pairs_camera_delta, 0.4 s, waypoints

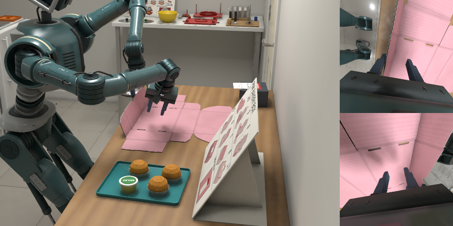R -52 -11 1767, -24 66 71, -97 -24 -10, 41. L -111 -61 1902, 12 88 45, 98 -4 -20, 55. Base. Camera 723, 0 -93 -38

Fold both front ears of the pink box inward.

R: position x=-73 y=-12 z=-92 rotation rx=-26.1 ry=+5.2 rz=-6.4 grip=+14 | L: position x=-4 y=-11 z=+61 rotation rx=+7.1 ry=-2.6 rz=+4.4 | base forward=+0 left=+0 turn_left=+0.0
